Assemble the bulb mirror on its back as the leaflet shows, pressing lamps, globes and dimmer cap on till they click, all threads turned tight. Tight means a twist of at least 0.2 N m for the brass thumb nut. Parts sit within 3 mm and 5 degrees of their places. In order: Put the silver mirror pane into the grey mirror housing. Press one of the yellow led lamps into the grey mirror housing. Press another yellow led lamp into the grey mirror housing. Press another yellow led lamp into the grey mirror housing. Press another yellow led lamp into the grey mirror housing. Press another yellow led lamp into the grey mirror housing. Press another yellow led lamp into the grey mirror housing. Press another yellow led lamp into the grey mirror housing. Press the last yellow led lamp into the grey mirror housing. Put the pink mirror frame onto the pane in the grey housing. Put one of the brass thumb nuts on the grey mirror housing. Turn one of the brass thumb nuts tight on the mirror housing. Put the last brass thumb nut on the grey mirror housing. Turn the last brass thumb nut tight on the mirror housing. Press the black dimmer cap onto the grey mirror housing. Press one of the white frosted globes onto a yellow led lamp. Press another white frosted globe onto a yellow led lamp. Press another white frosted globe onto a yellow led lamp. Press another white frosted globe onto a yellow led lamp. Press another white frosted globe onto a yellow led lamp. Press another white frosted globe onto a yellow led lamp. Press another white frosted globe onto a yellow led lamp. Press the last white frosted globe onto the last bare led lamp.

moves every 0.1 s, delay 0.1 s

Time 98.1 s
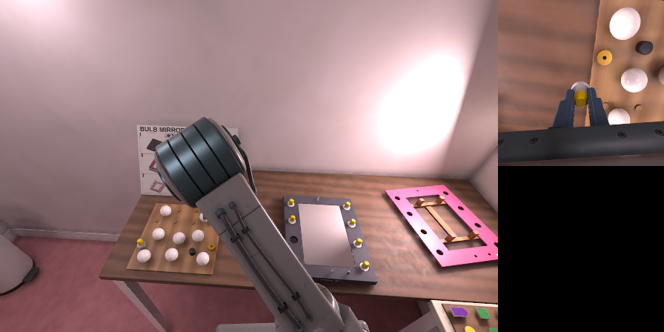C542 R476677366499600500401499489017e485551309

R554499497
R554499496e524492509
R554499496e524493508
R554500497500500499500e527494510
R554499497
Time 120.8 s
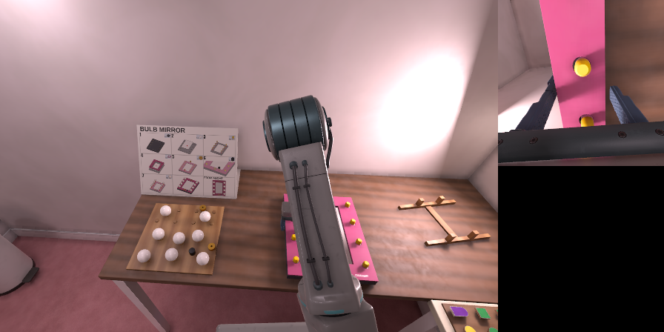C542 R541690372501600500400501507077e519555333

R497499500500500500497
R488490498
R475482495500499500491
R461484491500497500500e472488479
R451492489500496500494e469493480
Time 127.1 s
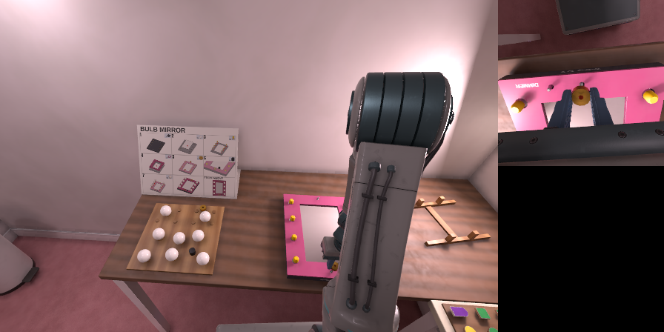C542 R564680332501600500400501507024e544537315

R500508500
R500508500
R500505500
hold
hold
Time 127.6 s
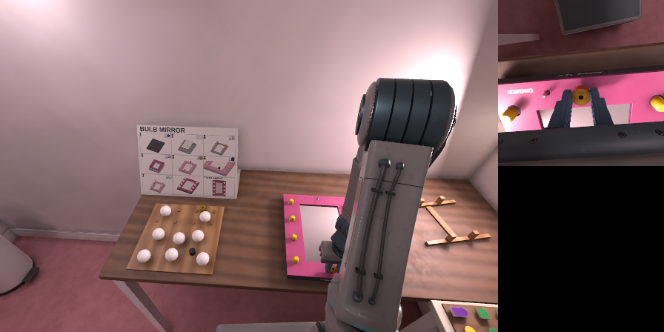C542 R564685332500600500400500507024e549540318

R500503500
R501506500500504500500
R501504500500522501500
R501501500500542501500e489503507
R500501500500551501500
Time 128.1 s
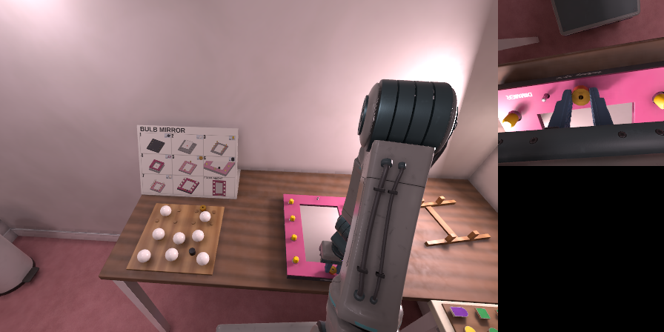C542 R564686332500600500402500521023e550541319

R500501500500554500500
R500501500500554500500
R500501500500554501500
R500501500500554501500
R500501500500554500500
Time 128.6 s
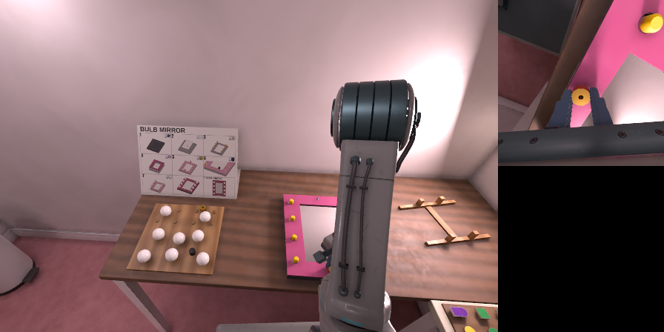C542 R565686332500600500462500592023e541543323

R500501500500554500500
R499501501500554500500
R499501501500554500500e481508507
R499501501500554500500
R499501501500554500500
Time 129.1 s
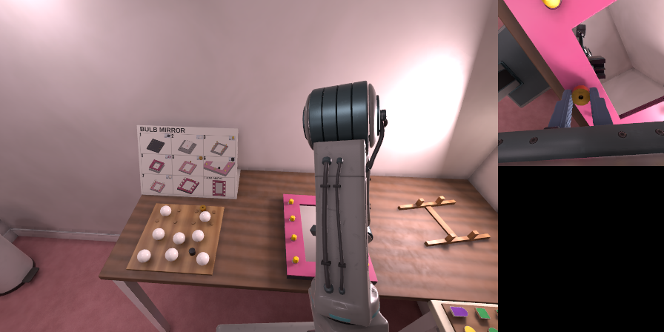C542 R565686332500600500556501583023e532546326

R499501501500554500500
R499501501500554500500
R499501501500554500500
R500501502500554500500e486507505
R500500502500550500500
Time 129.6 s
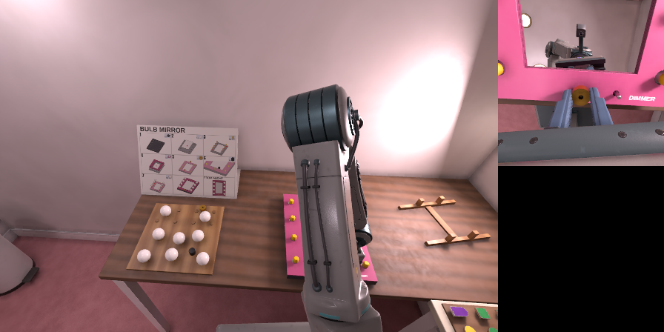C542 R564686332500600499600500498023e525549329

R500500502500532500500
hold
hold
hold
R500500501
R500500500500500500513
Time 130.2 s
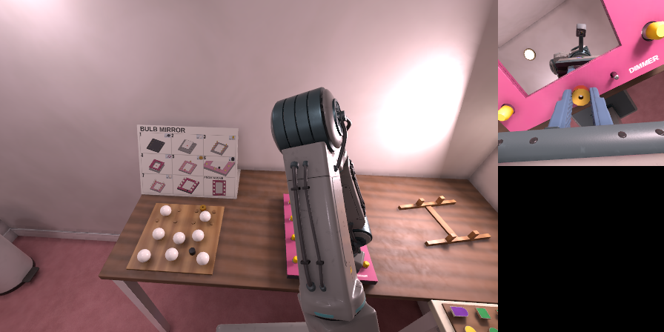C542 R564686332500600499588500452023e522550330

hold
hold
hold
R500500500501497500500
R500501500501477500500
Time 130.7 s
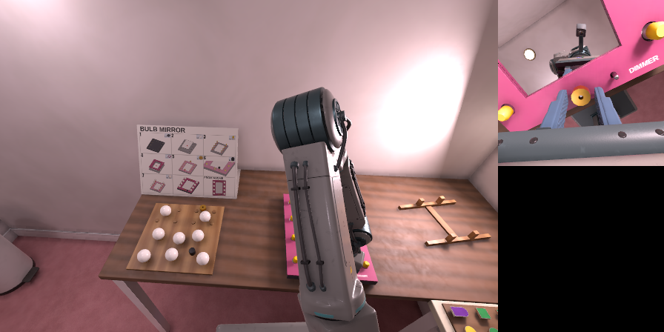C542 R564686332500600499588500453036e522550330

R500501500500456500500
R500501500500446500500e508497498
R500500500500444500500
R500500500500444500500
R500500501500444500500
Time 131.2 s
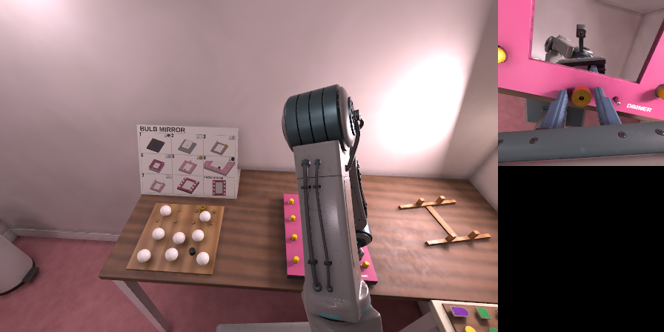C542 R564686332500600500594501534036e526548328

R501500500500444500500
R500499500500444500500
R500500500500444500500e513495496
R500500500500444500500
R500500500500444500500
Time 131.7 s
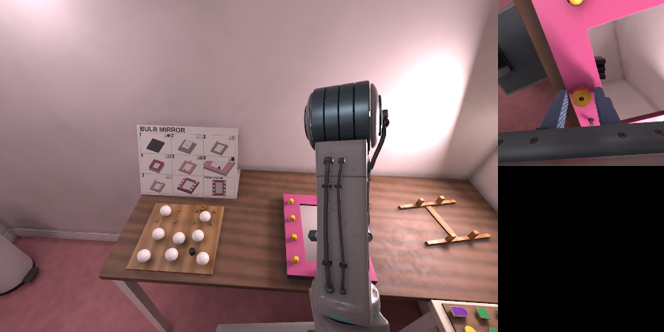C542 R564687332500600499518501598036e534545326

R501500500500444500500
R500500500500444500500
R500500500500445500500
R500500500500445500500
R500500500500444500500
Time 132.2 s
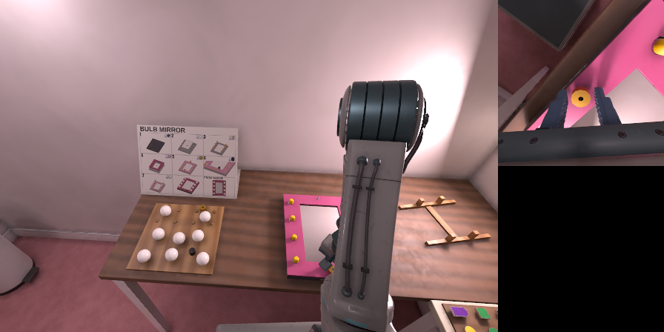C542 R564686332500600500431500573036e544542322

R500500500500444500500
R501500500500445500500
R500500500500445500500
R500500500500444500500
R500500500500444500500
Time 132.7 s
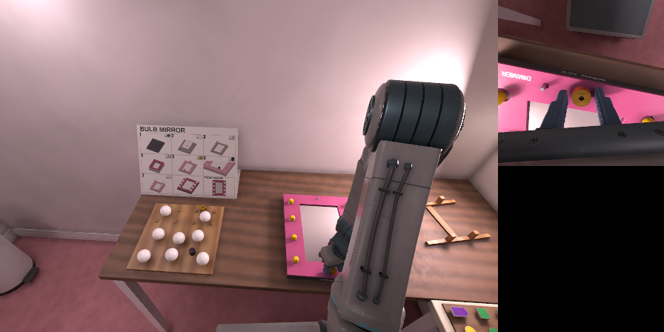C542 R564686332499600500406499467036e553541318

R500500500500445500500
R500500500500445500500
R500500500500445499500
R500500500500445499500e501500500
R500500500500445500500
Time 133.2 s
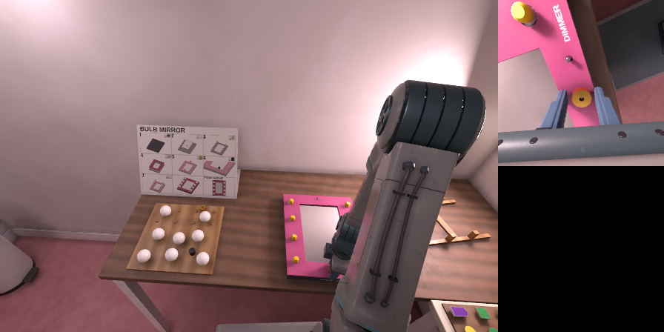C542 R564686332500600500481500402036e557541317

R500500500500444500500
R500500500500444500500
R500500500499445500500
R500500500499449500500
R500500500500468500500
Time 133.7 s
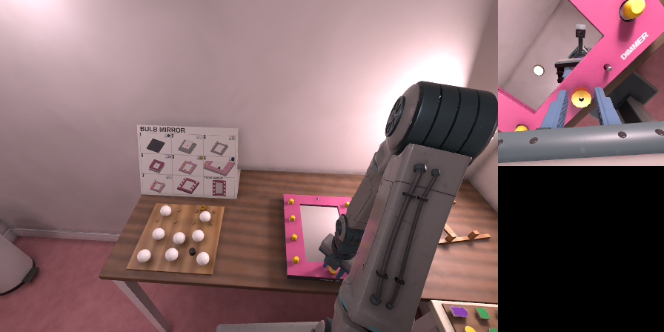C542 R564687332500600499574500433036e560541315

R500500500501488500500
hold
hold
R500500499
R500500499500501500464
hold
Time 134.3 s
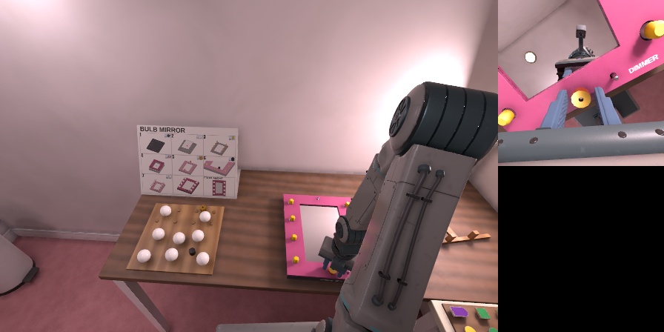C542 R564687332500600500586500449036e561541315

hold
hold
R500499499500504500500
R500499499499523500500
R500499499499544500500
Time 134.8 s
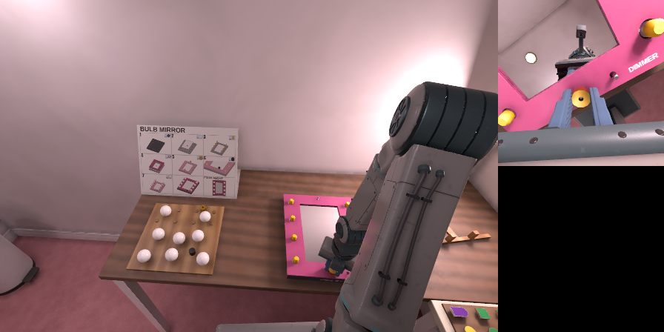C542 R564687332500600500585500447023e561541315

R500499499500554500500
R500499499500555500500
R500499499500556500500
R500499499500556500500
R499499499500556500500e491500503
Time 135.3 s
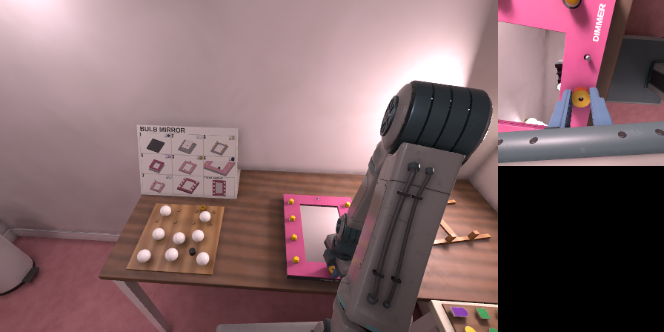C542 R564687332500600500507500400023e558541316

R499499499500555500500
R499499499500555500500
R500499499500556500500
R500499499500556500500e489500504
R500499499500555500500
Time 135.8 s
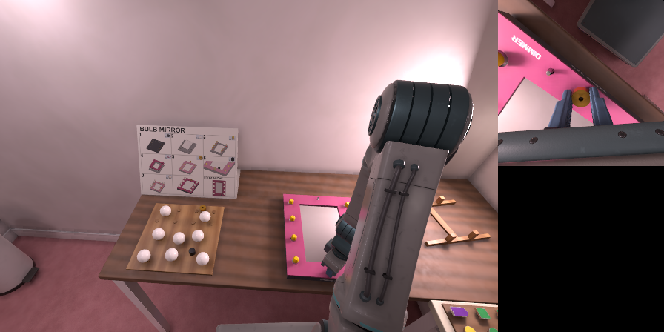C542 R564687332500600499418499443023e554541318

R500499499500555500500
R499499499500556500500e485501505
R499499499500556500500
R499499499500555500500e481503506
R500499499500555500500
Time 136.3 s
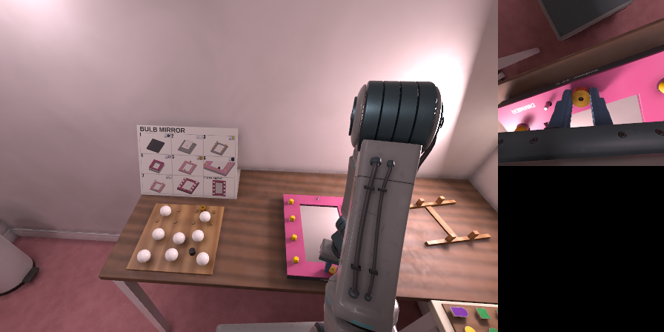C542 R564687332499600499410500543023e547542321

R500499499500556500500
R499499499500556500500
R499499499500556500500e478505508
R499499499500555500500
R499499499500555500500
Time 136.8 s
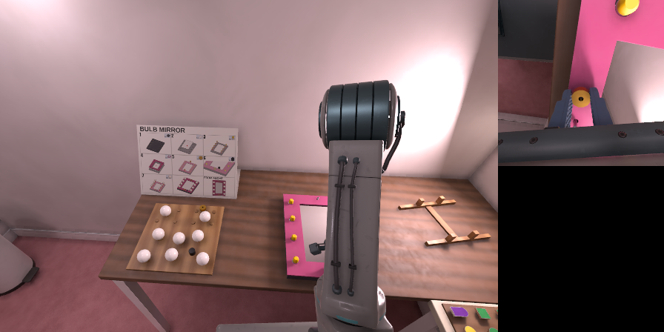C542 R564687332499600500481500598023e537544325

R499499498500556500500
R499499498500556500500
R499499498500555500500e483506504
R499499498500555500500
R499499498500556500500
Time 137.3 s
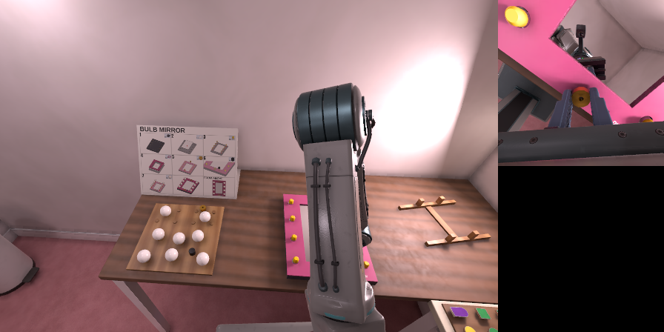C542 R564687332500600500575500566023e529548328

R499499498500556500500
R499499498500555500500
R499499498500552501513e489505503
R499499498500533501500
hold
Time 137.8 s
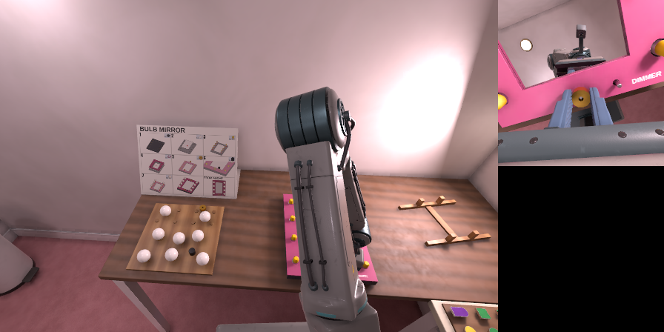C542 R564687332500600500592500461025e523550330

R500500500500501500500
R500500500499496500500
R499500500500477500500
R500500500500456500500
R501500500500446500500
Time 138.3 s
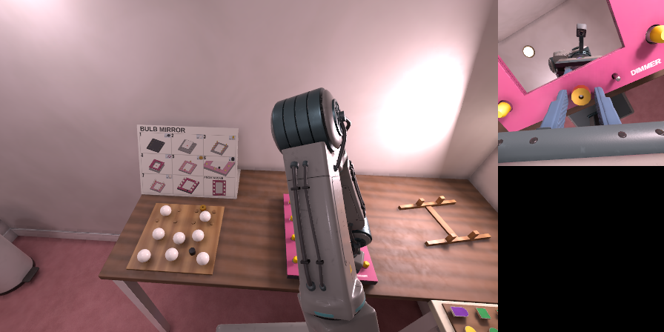C542 R564687331499600500593500464036e523550330

R500500500500444500500e509495497
R500500500500444500500
R500500500500443500500
R501500500500444500500
R500500500500444500500e513495495
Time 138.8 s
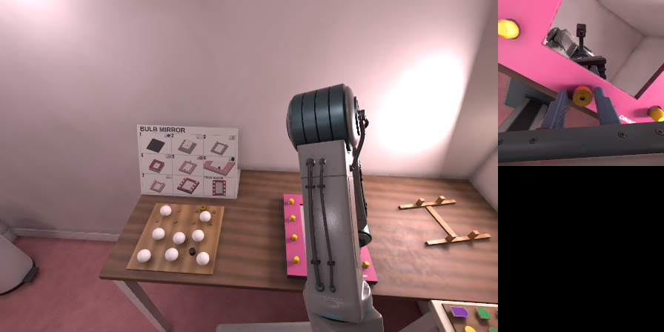C542 R564687331500600499579501561036e529547328

R500500500500444500500
R500500500500444500500
R501500500500444500500e515495495
R500499500500444500500
R500500500500444500500
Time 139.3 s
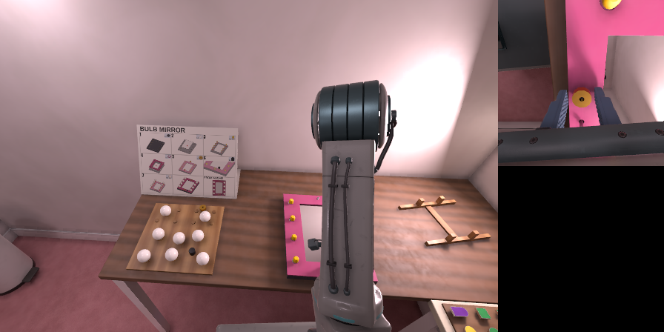C542 R564687332500600499487501599036e536544325

R500500500500444500500
R501500500500444500500
R500500500500444500500
R500500500500445500500
R500500500499445500500
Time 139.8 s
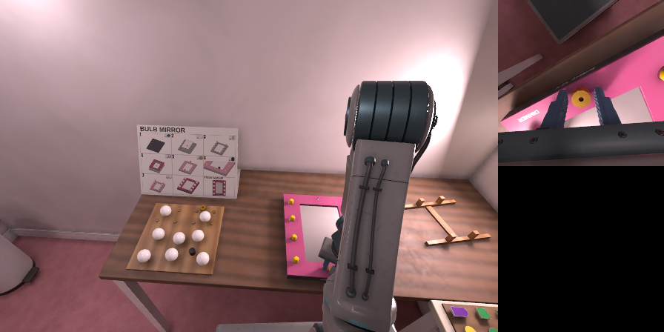C542 R564687332500600500408500538036e547542321

R500500500499445500500
R500500500500444500500
R500500500500444500500
R500500500500445500500
R500500500500445500500
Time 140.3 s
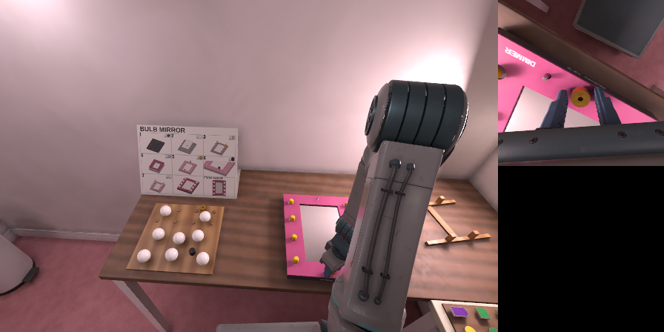C542 R564687332500600499420500439036e553541318

R501500500500445500500
R500500500500445500500
R499500500500444500500
R500500500500444500500e504500498
R501500500500445500500
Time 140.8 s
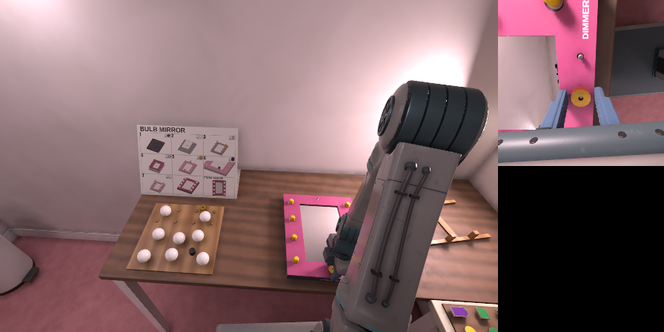C542 R564687332500600500501500400036e558541316

R500500500500445500500
R500500500500448500500
R500500500500468500500
R500500500500489500500
hold
